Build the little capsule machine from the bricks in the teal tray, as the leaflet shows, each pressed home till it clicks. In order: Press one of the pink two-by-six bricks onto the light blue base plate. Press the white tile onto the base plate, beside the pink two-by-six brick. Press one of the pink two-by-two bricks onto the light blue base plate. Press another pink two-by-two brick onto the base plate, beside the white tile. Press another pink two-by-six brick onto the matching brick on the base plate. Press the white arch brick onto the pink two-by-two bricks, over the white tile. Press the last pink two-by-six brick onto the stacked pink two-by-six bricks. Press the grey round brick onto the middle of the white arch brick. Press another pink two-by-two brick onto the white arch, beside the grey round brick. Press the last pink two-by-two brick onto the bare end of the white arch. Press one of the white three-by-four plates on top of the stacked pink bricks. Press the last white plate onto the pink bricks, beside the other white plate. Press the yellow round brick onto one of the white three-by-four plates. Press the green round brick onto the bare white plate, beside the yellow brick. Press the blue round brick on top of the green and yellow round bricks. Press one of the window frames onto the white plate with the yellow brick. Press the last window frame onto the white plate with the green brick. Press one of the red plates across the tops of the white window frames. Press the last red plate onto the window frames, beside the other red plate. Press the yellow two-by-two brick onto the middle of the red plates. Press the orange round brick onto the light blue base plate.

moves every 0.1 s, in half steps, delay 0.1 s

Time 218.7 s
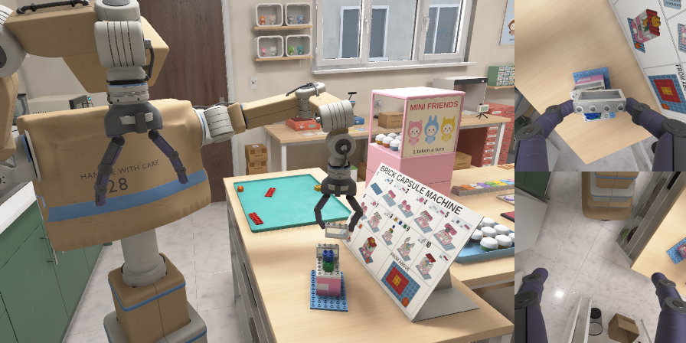C519 R448553390500600500580500560126t500426646i500574647e393490398 L549612458500600500597500474057t500537645i500463646e539534510

L457484421500484500500e480452420
L465524434499492502500e487490430
L477554460499496502500
L488566482
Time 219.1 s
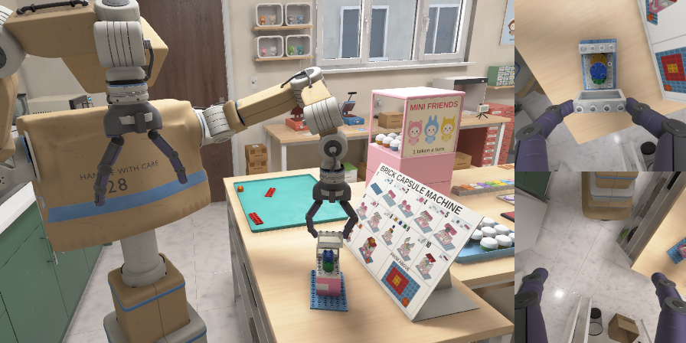C519 R448553390500600500580500560126t500426646i500574647e393490398 L542612442500600501599500484057t500537645i500463646e535523493

L493552493
L496530499
L494512501
hold
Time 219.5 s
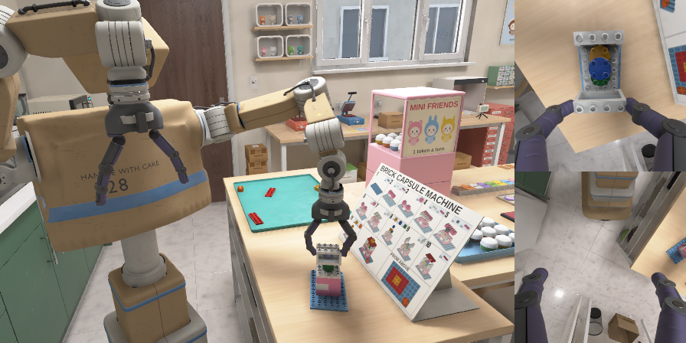C519 R448553390500600500580500560126t500426646i500574647e393490398 L541622440500600501599500485057t500537645i500463646e536529489

hold
hold
L501508498500502500500
L501520498
L500524500
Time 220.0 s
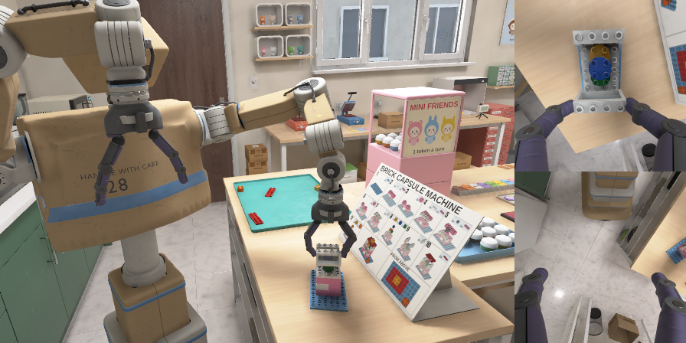C519 R448553390500600500580500560126t500426646i500574647e393490398 L541623440500600500599500484057t500537645i500463646e536530489

L498520503
L498514503
L496508502
L497504501
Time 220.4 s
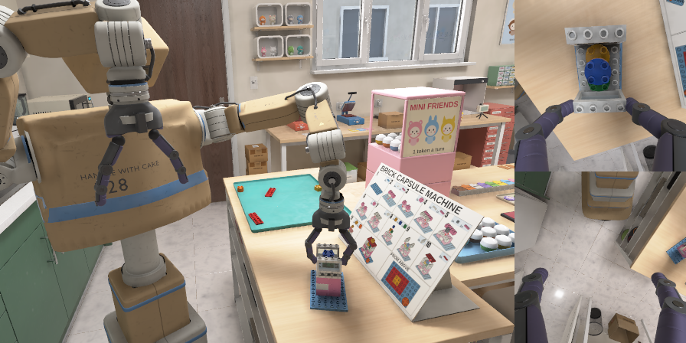C519 R448553390500600500580500560126t500426646i500574647e393490398 L542629440500600501599500484057t500537645i500463646e537533488

L497506501
L497514501
L496522502
L498518503
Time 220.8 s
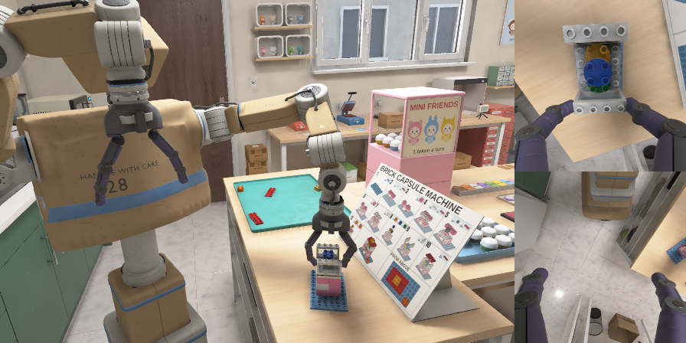C519 R448553390500600500580500560126t500426646i500574647e393490398 L541631440500600500599500484057t500537645i500463646e537535487

L498514503
hold
hold
L497504501t500488498i500518497
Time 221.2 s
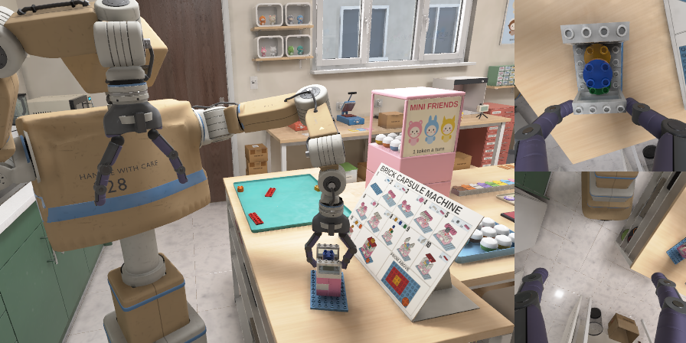C519 R448553390500600500580500560126t500426646i500574647e394490398 L542631440500600500599500484057t500536645i500463646e537535487

L497496501500500500500t500501500i500501500
L497496501t500502500i500498500
L497496501498500499500t500504500i500497500
Lt500506500i500496500
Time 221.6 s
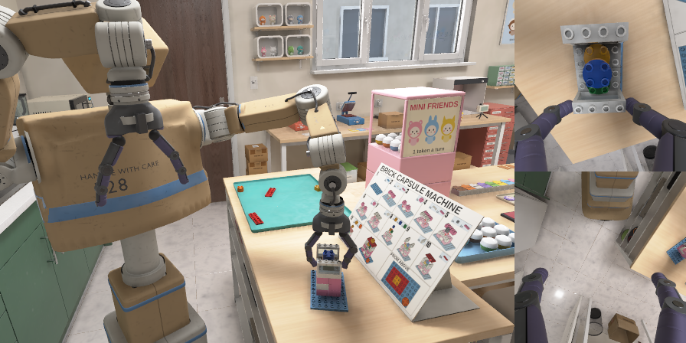C519 R448553390500600500580500560126t500426646i500574647e393490398 L542631440500600500599500484061t500538645i500460646e537535487

Lt500506501i500496501
Lt500503501i500498501
L496492502
L496476502
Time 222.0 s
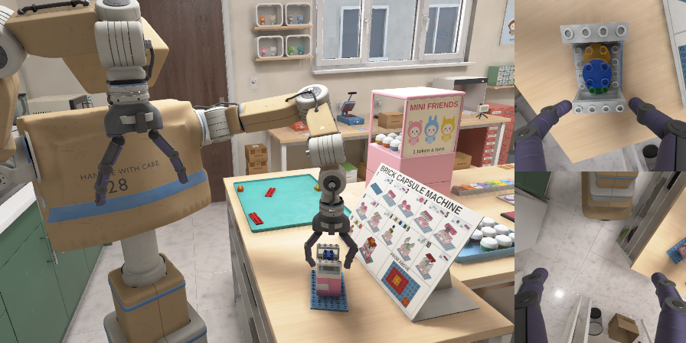C519 R448553390500600500580500560126t500426646i500574647e393490398 L542631440500600500599500484071t500544646i500456646e537535488

L498456503t500494500i500506500
L502434518t500488500i500512500
L507424536t500488500i500512500
L513454565t500488500i500512500
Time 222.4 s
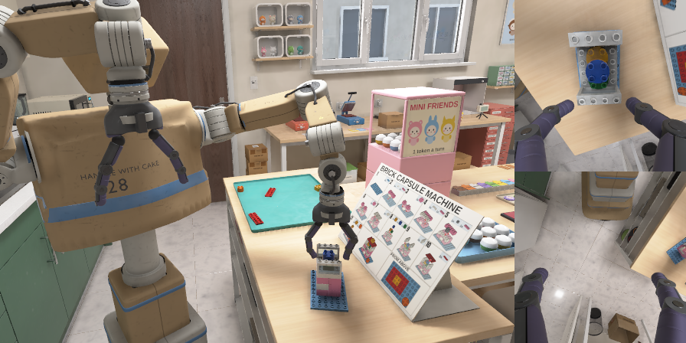C519 R448553390500600500580500560126t500426646i500574647e393490398 L542622442500600499599500484060t500538646i500461647e537530491

L519500591502498501500t500488500i500512500
L521538603502494501500t500488500i500512500
L516558606500490500500t500499500i500502500
L500564605501488498500t500493498i500510497
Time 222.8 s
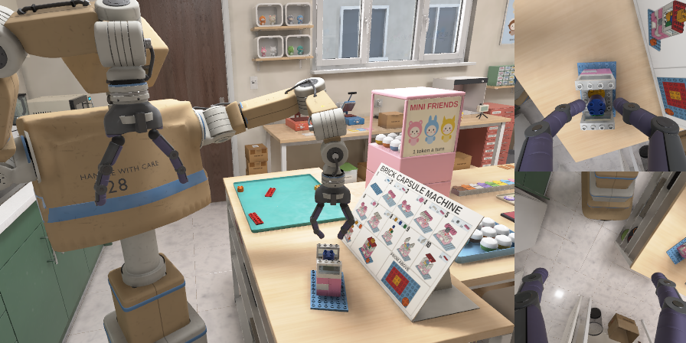C519 R448553390500600500580500560126t500426646i500574647e393490398 L547623462500600499599500487027t500521646i500477647e538535515

L483562605501488498500t500497500i500505500
L466558605502486501500t500493498i500509497
L452552603502484501500t500487495i500518493
L439548601501484498500t500498499i500503499
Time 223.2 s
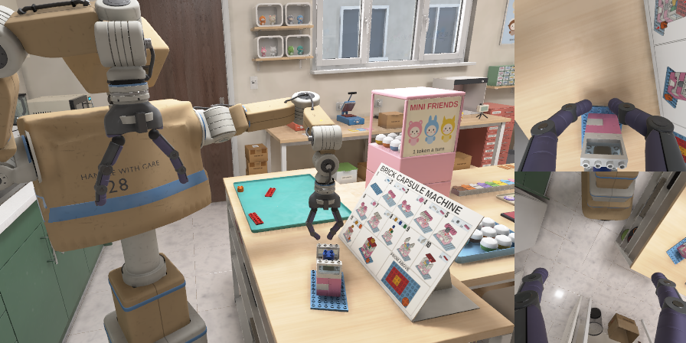C519 R448553390500600500580500560126t500426646i500574647e393490398 L544635483500600499600500496018t500517645i500483646e535544531

Re507500505 L429542599501484498500t500495499i500508498e444540595
L424532598500482500500t500508504i500490505e436516589
L423524600500482500500t500506503e424498588
L422516599500484500500
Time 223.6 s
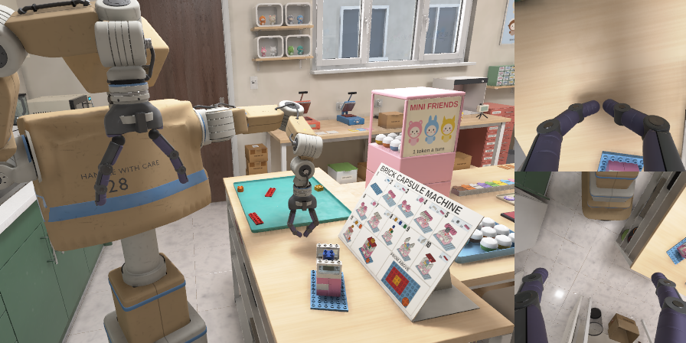C519 R448553390500600500580500560126t500426646i500574647e393490398 L528646507500600499599500510009t500514645i500489645e518552557

L421508603502484501500
L423498600500484500500
L418492604500484500500e352476570
L420488601500486500500e353458547
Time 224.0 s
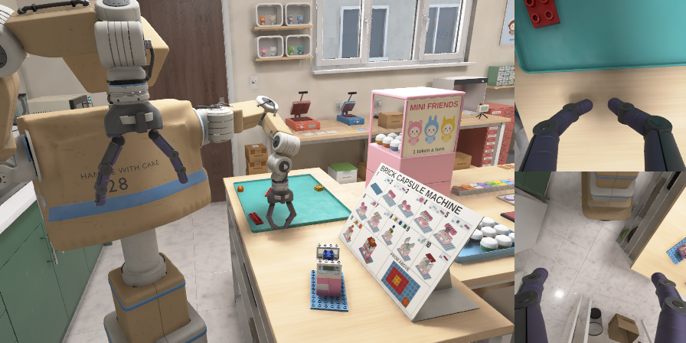C519 R448553390500600500580500560126t500426646i500574647e393490398 L513647527500600499598500521018t500518646i500483647e498549571

L423484597500486500500e376424521
L432482587502488501500e411412502
L446484574500492500500e463408484
L462490551500494500500e495426482
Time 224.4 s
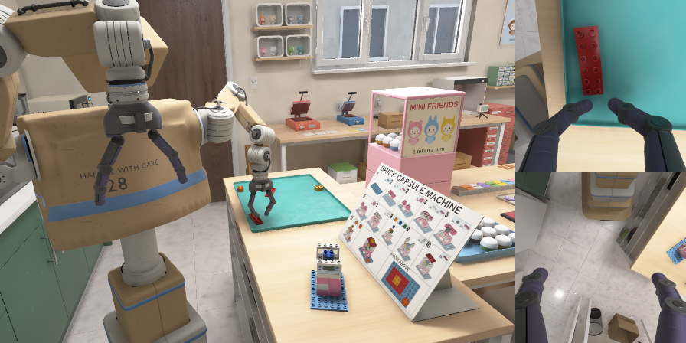C519 R448553390500600500580500560126t500426646i500574647e393490398 L495644549500600500595500532018t500518646i500483647e470530575

L476492534e507454486
L487494515e505480493
Le501494498
hold
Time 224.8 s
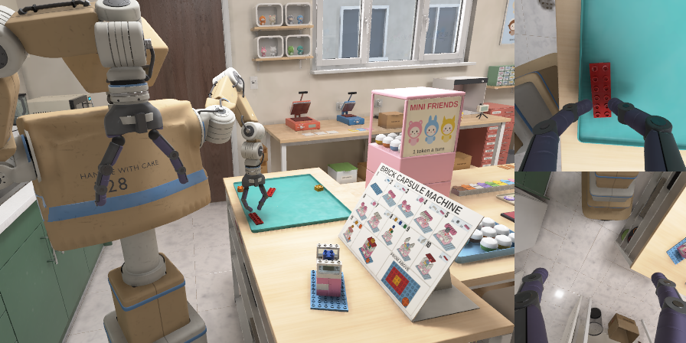C519 R448553390500600500580500560126t500426646i500574647e393490398 L491643556500600500594500533018t500518646i500483647e471524573

hold
hold
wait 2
L498500499
hold
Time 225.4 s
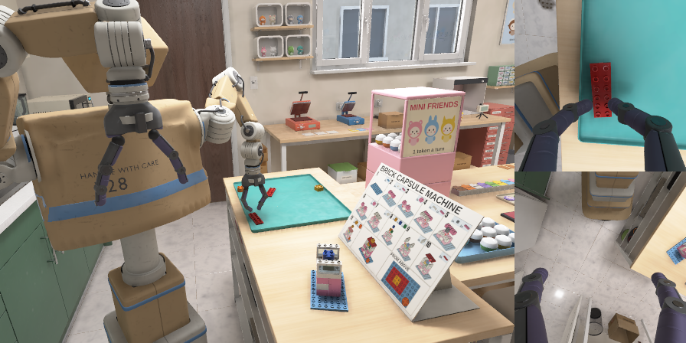C519 R448553390500600500580500560126t500426646i500574647e393490398 L491643556500600500594500533018t500518646i500483647e471524573

hold
hold
L497512501e516508501
L498524499500498500500e532516503
L500526500e532518503
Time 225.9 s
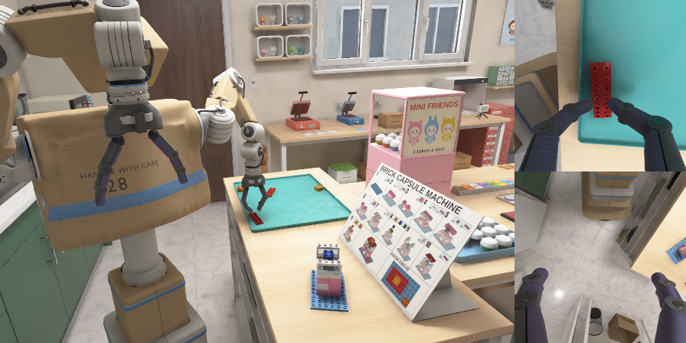C519 R448553390500600500580500560126t500426646i500574647e393490398 L491646555500600500594500534018t500518646i500483647e475526574

L499522502t500494500i500505500e526518501
L497516501e519512501
L496508499t500494500i500505500e514504500
L497502501t500494500i500505500e511502498
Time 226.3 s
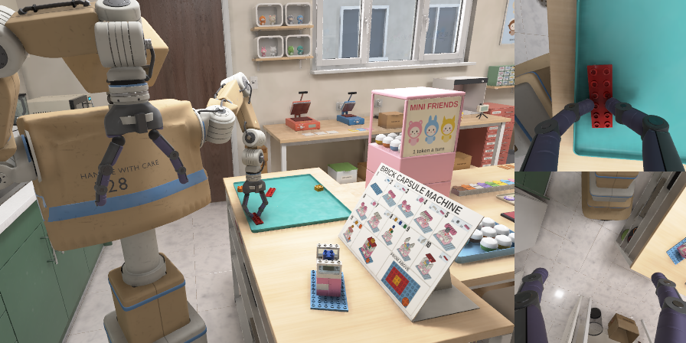C519 R448553390500600500580500560126t500426646i500574647e393490398 L491650556500600500594500534011t500513646i500486647e478528574

Lt500495500i500505500e506500499
Lt500497499i500504499
Lt500492496i500513494
Lt500487493i500520490
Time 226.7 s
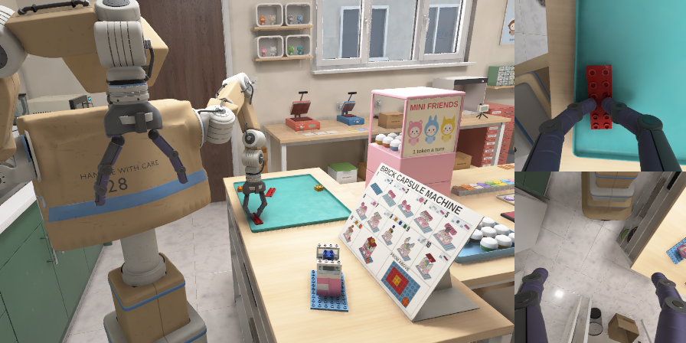C519 R448553390500600500580500560126t500426646i500574647e393490398 L491651556500600500594500534006t500510647i500488647e480528574

Lt500489495i500517492
L498496499t500493497i500511495
L499484497e513484492
L506472492e527468485
L526470469e545474480
L545476449e559488478
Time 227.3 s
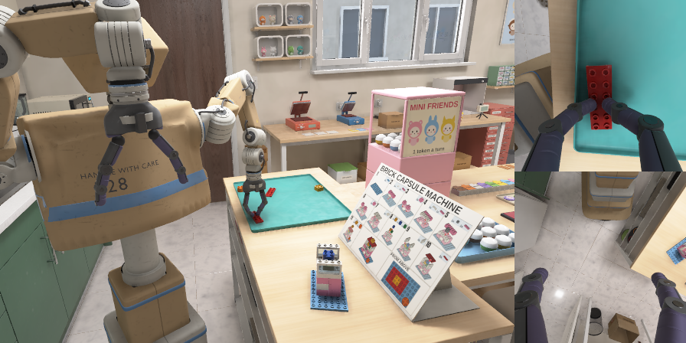C519 R448553390500600500580500560126t500426646i500574647e393490398 L492648555500600500594500534006t500510646i500488647e482525572

L556484437t500492496i500512494
L562490431t500493497i500511495
L562492431
L561492430
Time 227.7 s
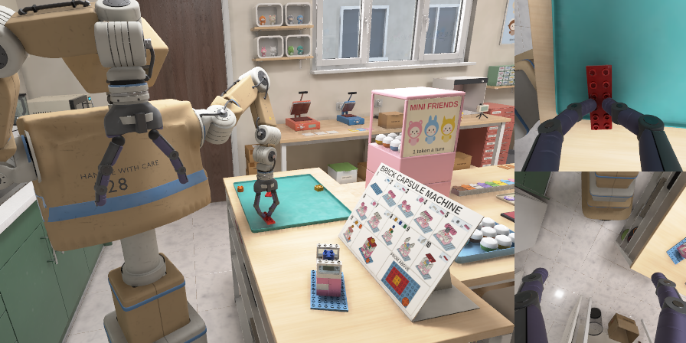C519 R448553390500600500580500560126t500426646i500574647e393490398 L505644542500600500594500534006t500510646i500488647e497524566

L561492430
L562494431e553538476
L562494431
L564492430
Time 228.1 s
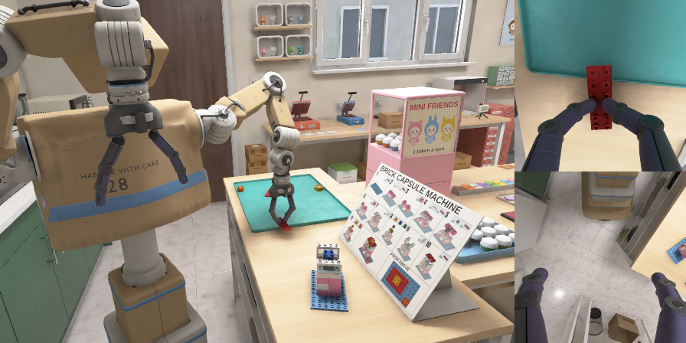C519 R448553390500600500580500560126t500426646i500574647e393490398 L518643527499600500594501534006t500510646i500488647e510530561

L562490431501502498500
L562488429499504497500
L562486429499508497500i500512495
L561484430501512498500i500511496
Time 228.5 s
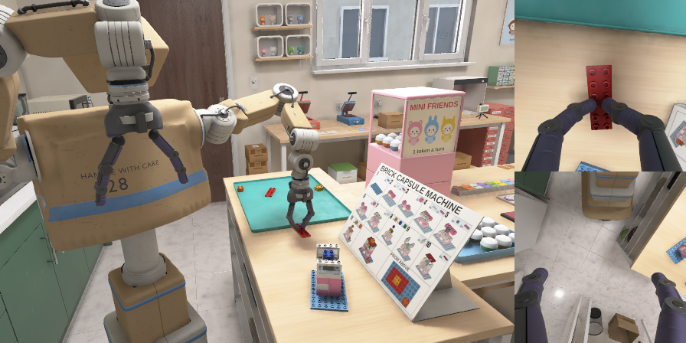C519 R448553390500600500580500560126t500426646i500574647e393490398 L535642509500600499595500532006t500510646i500488647e523542551

L560482432501514498500i500512495
L558480431500516500500t500491496i500514494
L552480436500516500500t500489495i500517492
L546480444501514498500t500488494i500519491e531524441
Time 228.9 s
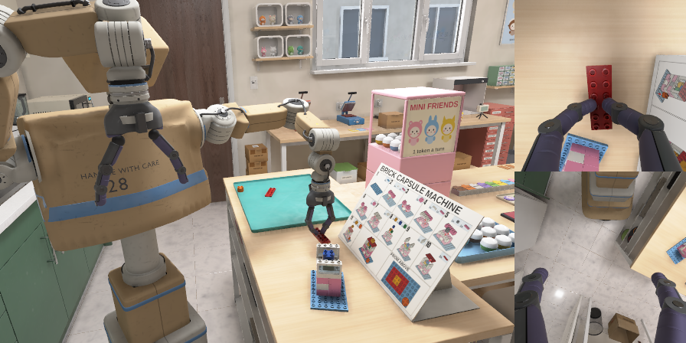C519 R448553390500600500580500560126t500426646i500574647e393490398 L547639496499600499597501523006t500510646i500488647e530551542

L543476445501514498500t500486493i500522489e528500439
Re506502499 L547468440499516497500t500485492i500523488e529480430
Re506504502 L545464436499516497500e526470423
L539458427501518496500t500488494i500519491e522466420
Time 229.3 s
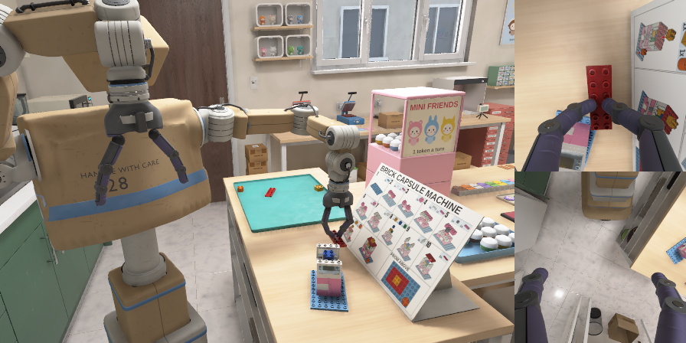C519 R448553390500600500580500560126t500426646i500574647e393490397 L559633482499600499599501510006t500510646i500488647e537550525

Re505502506 L519456423499518497500t500489495i500517492e517464419
L493454419501518498500t500491496i500515494e511462428
L468456424501516498500t500493497i500511495e504462435
L449462433499516497500e498458450
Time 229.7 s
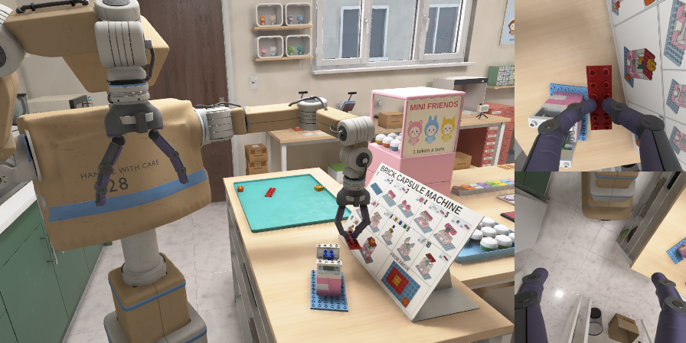C519 R448553390500600500580500560126t500426646i500574647e393490397 L562625467500600500600500498006t500510646i500488647e540544512

L439468438498514499500e495456455
L441482452499510502500t500492496i500513494e494466457
L450494460499510502500t500490495i500515493e493472461
L467506474i500516493e495484472
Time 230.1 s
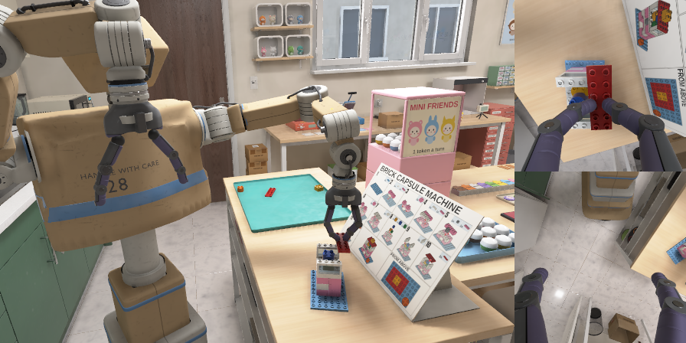C519 R448553390500600500580500560126t500426646i500574647e393490398 L550619452501600500599499487006t500510646i500488647e538533501

L482510487500504500500t500493497i500511495
L492506497
hold
L497498501499500502500
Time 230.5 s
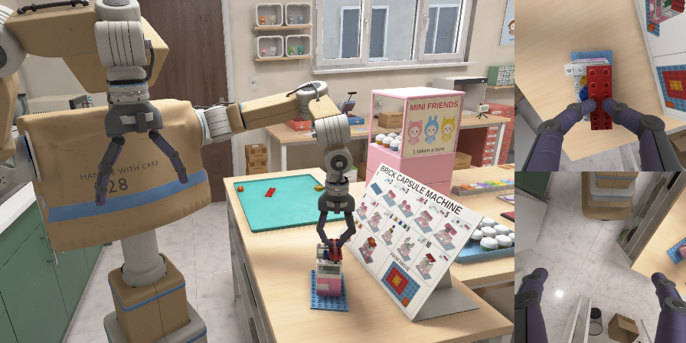C519 R448553390500600500580500560126t500426646i500574647e393490398 L547622450501600500599499485006t500510646i500488647e538533499

hold
hold
hold
L496496502
L496494502
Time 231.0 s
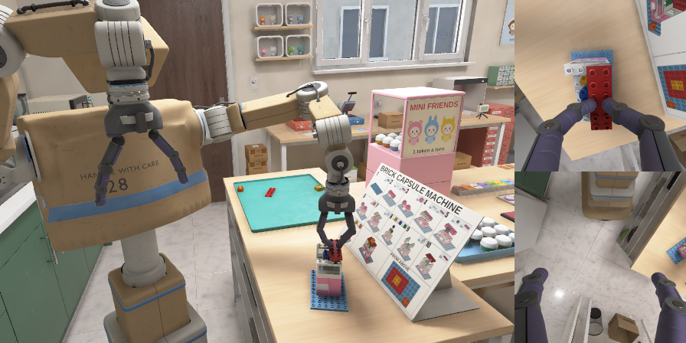C519 R448553390500600500580500560126t500426646i500574647e393490398 L547622449500600500599500484006t500510646i500488647e538533499

L496494502
hold
hold
L497502501503500499500
L496506499504498498500
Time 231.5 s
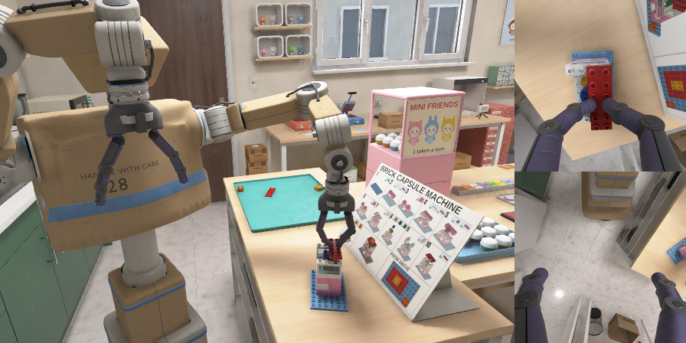C519 R448553390500600500580500560126t500426646i500574647e393490398 L547621450500600500599500485006t500510646i500488647e538533499

L496504499
L497502501501500498500
L496502502
L496506502
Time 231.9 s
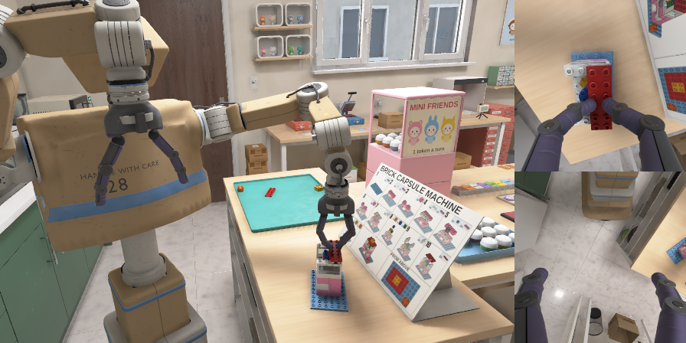C519 R448553390500600500580500560126t500426646i500574647e393490398 L547623450501600502599499485006t500510646i500488647e538533497

L497516501
L497524501
L497520501t500491496i500513495
L497516501t500490496i500516494
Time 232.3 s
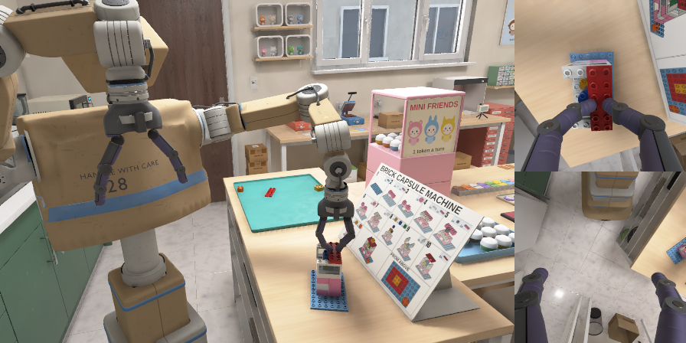C519 R448553390500600500580500560126t500426646i500574647e393490398 L547625450501600502599499485006t500511645i500487646e538535497

Lt500488495i500518493
Lt500487495i500520492
Lt500486494i500521491
L497514501t500491496i500515494
L497510501t500499499i500505498
L497504501t500504501i500498501
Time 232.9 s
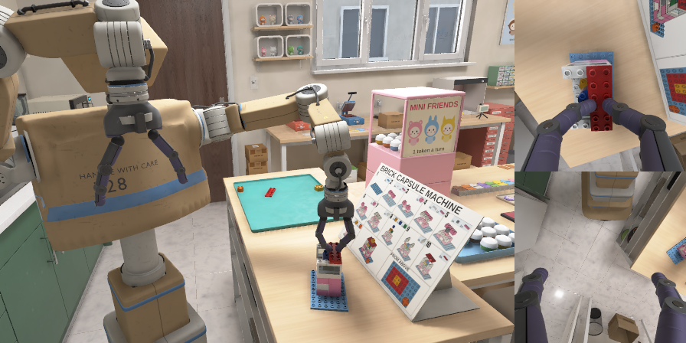C519 R448553390500600500580500560126t500426646i500574647e394490398 L547625450501600502599499485006t500511645i500487646e538535497

L497494501t500505501i500497501
L498472503498500499500t500506501
L495456511t500508501i500495501
L488460538t500503500i500497500
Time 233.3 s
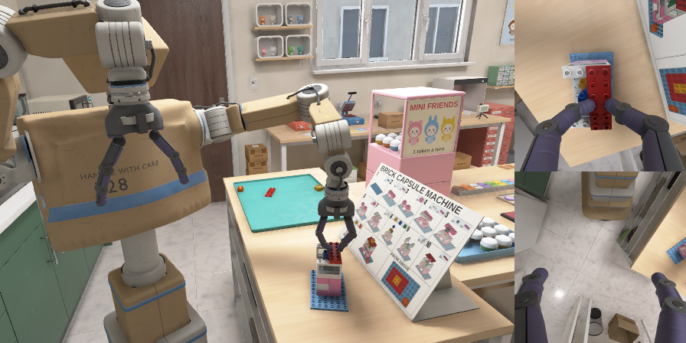C519 R448553390500600500580500560126t500426646i500574647e393490398 L547622450501600501599499485014t500516646i500485646e538533499

L484482565
L484522586500502500500e501518576
L482556602
L479568607502504501500
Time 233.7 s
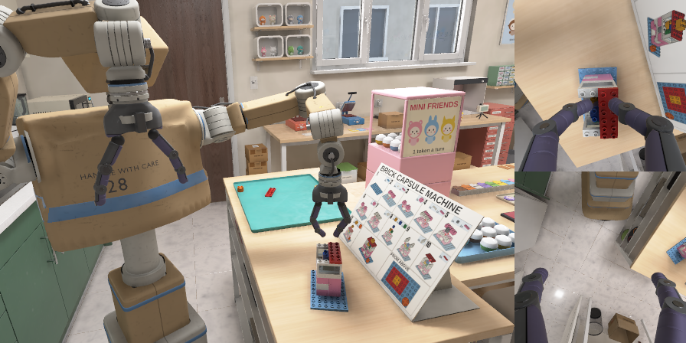C519 R448553390500600500580500560126t500426646i500574647e393490398 L544623465502600501599498484019t500518646i500483646e538537517

L474568611
L467560611500504500500
L463552613500504500500
L461540619500504500500e437550612
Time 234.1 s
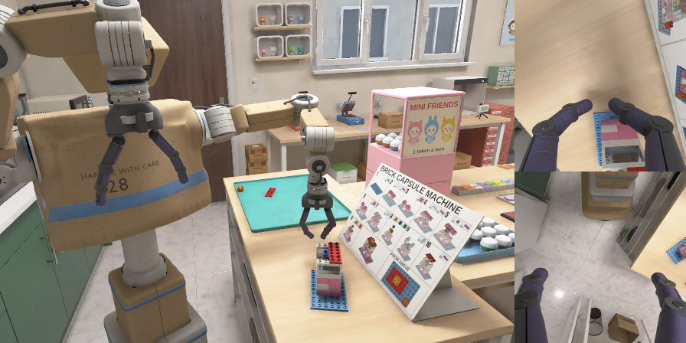C519 R448553390500600500580500560126t500426646i500574647e393490398 L540636486501600501598499482019t500518646i500483646e534546534

L460528624500504500500e421528611
L463514623500504500500e412496599
L467504628e404476589
L472498631500504500500
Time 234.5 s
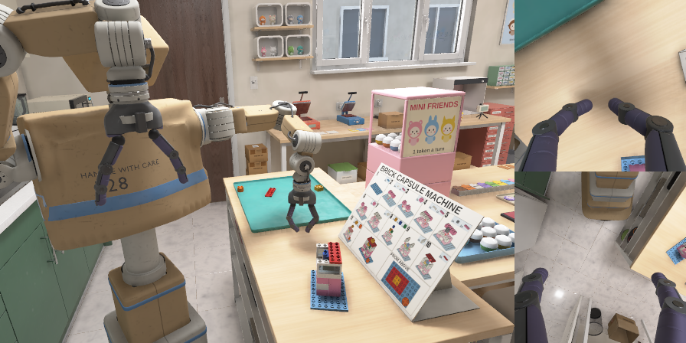C519 R448553390500600500580500560126t500426646i500574647e393490397 L531643517501600500598499478019t500518646i500483646e510550564

L476496629
L475496627500504500500
L475498627e409486532
L475498631502504501500e414490526
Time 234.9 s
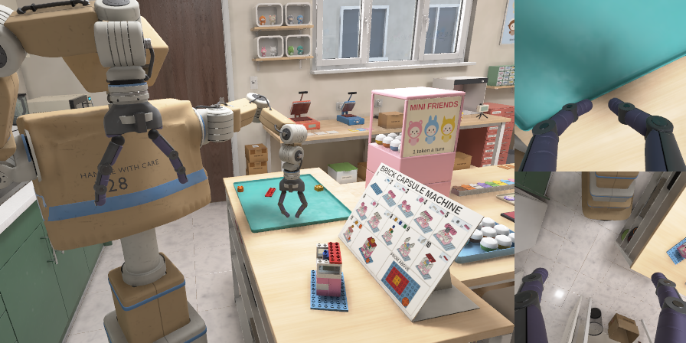C519 R448553390500600500580500560126t500426646i500574647e393490398 L526643541501600499597499476019t500518646i500483646e492546573

L473498627
L469498622500504500500
L467498614e476460500
L474496589501502498500e499452494
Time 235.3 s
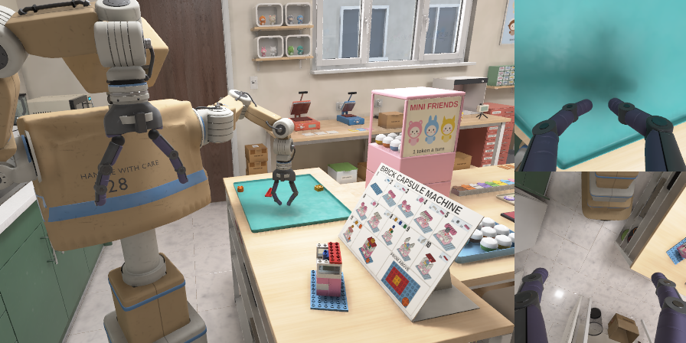C519 R448553390500600500580500560126t500426646i500574647e393490398 L520643569500600499597500474019t500518646i500483646e476543577

L482494561e506468495
L492496526e504488498
L494498508
hold
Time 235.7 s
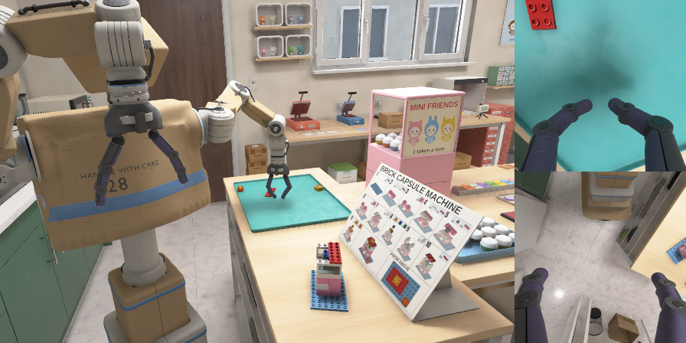C519 R448553390500600500580500560126t500426646i500574647e393490398 L517643584500600499596500473019t500518646i500483646e476536576

L498498499
hold
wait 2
L499498497
hold
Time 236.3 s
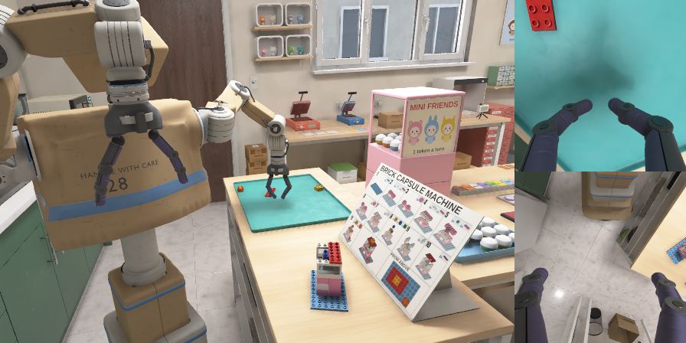C519 R448553390500600500580500560126t500426646i500574647e393490398 L517643583500600499596500473019t500518646i500483646e476536576

hold
hold
B497501500
B489505500
